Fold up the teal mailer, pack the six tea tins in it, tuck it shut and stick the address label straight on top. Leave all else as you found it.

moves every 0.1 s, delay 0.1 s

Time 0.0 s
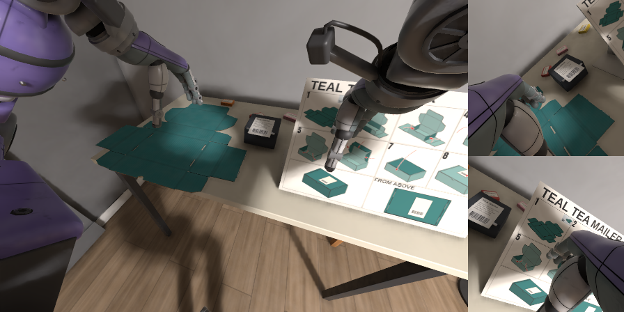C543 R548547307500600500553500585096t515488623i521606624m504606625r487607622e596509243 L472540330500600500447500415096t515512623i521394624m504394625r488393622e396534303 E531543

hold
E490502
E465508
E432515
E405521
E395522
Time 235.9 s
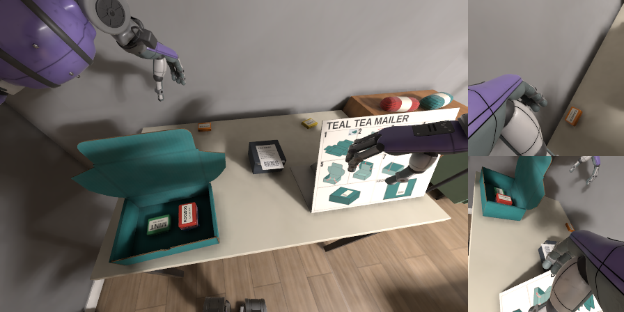C550 R576573299500600500414500551058t515510624i521583625m504584625r488584622e623524222 L455557366490599506462501408086t514504625i521402626m504403625r488402621e398530286 E500550

B505471460
B505476466
B504481473
B503487481
B502493490
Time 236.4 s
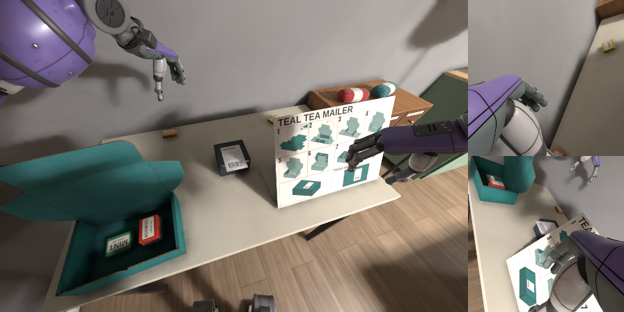C550 R576573299500600500414500551058t515510624i521583625m504584625r488584622e625524220 L455557366490599506462502408086t514504625i521402626m504403625r488402621e401530288 E500550

B502496494
B505494489
B510487478
B516479466
B520473455
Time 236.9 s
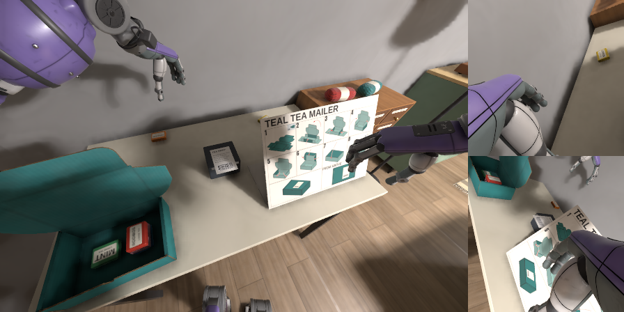C549 R577572299500600500414500552058t515510624i521583625m504584625r488584622e625524221 L455557366491599506462502408086t514504625i521403626m504403625r488402621e400530286 E500550

B523468447
B525465443
B527463440
B526463440
B525464441
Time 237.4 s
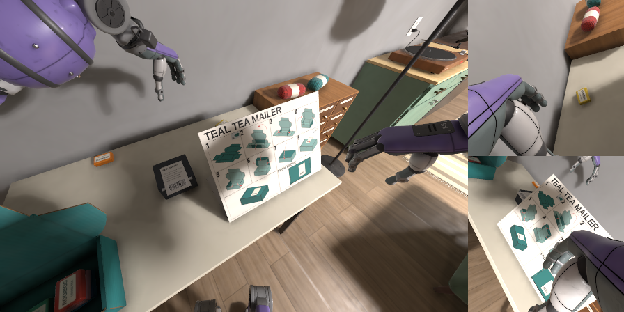C550 R576572299500600500414500552058t515510624i521583625m504584625r488584622e623524221 L455557366490599506462502408086t514504625i521402626m504403625r488402621e398530284 E500550

B524467445
B521472453
B517477462
B511484473
B506492486
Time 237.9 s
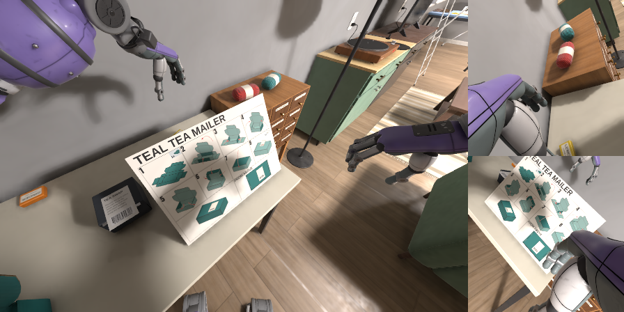C550 R576573299500600500414500551058t515510624i521583625m504584625r488584622e625524220 L455557366490599506462501408086t514504625i521402626m504403625r488402621e401530287 E500550

hold
hold
hold
hold
hold
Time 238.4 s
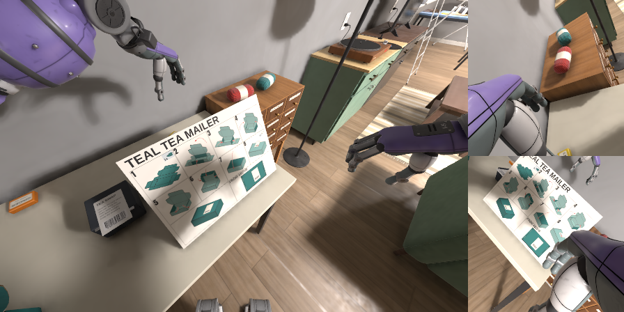C550 R577572299500600500414500552058t515510624i521583625m504584625r488584622e625524220 L455557366490599506462502408086t514504625i521402626m504403625r488402621e401530288 E500550

hold
hold
L491521508500501501500
L482542515501502502500
L476554519501503503500
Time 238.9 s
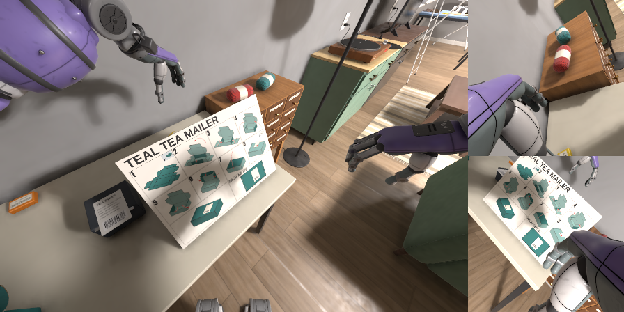C550 R576573299500600500414500551058t515510624i521583625m504584625r488584622e625524221 L453563368489599506461501408086t515504625i521402626m504403625r488402621e401531288 E500550

L476552520501503503500
L477553520501503504500
L477553519501503504500e505517501
L477552519502503503500
L477551519502502503500
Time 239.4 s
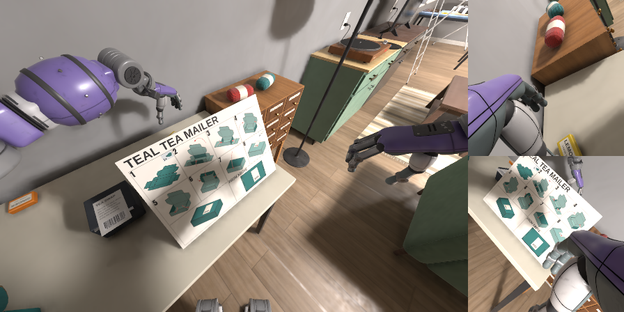C550 R576572299500600500414500551058t515510624i521583625m504584625r488584622e625524220 L442587377484598507456500410086t515504625i521402626m504403625r488402621e402542287 E500550

L477553519502502503500
L480548517502503503500
L487532511501502502500
L496510505
hold
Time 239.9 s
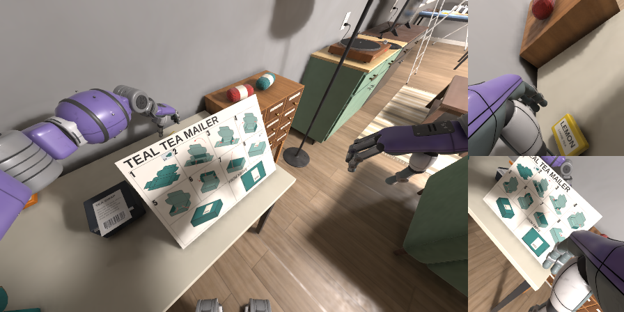C550 R576572299500600500414500551058t515510624i521583625m504584625r488584622e625524220 L431611386480598510453500412086t515504625i521403626m504403625r488402621e409552290 E500550

hold
hold
L500500500
L501506501t501499500m500501500r500502500
L503517503t501493501i500504501m500502500
L504526504500499500500t500496500i500504500m500505500r500506500
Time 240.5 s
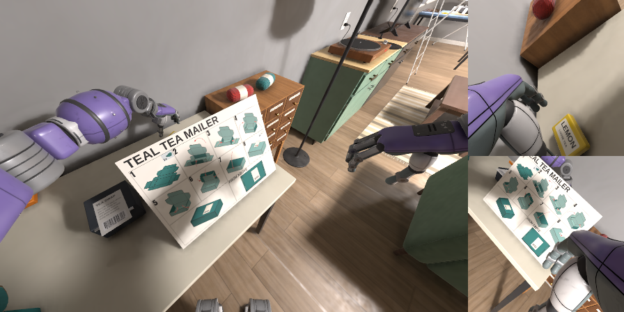C550 R576572299500600500414500551058t515510624i521583625m504584625r488584622e625524220 L431612386480597511453500412086t515503625i521402626m504403625r488402621e410552290 E500550

L503529503t500496500m500505500
L501526501i500502499
L500522500i500499500m500501500
L499515500t500493500i500503500m500503500
Lt500499500i500502500m500501500
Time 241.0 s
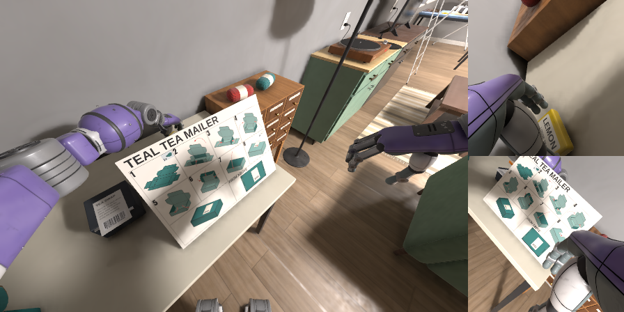C550 R576572299500600500414500551058t515510624i521583625m504584625r488584622e625524220 L432625387480597510453500411076t515498625i521407625m504408625r488408621e417558292 E500550

L500501500t500494500i500505500m500502500
Lt500503500i500500499m500499500
Lt500497500i500504500m500505500r500507500
Li500505500r500511500
Lt500492499i500506500m500505500r500506500
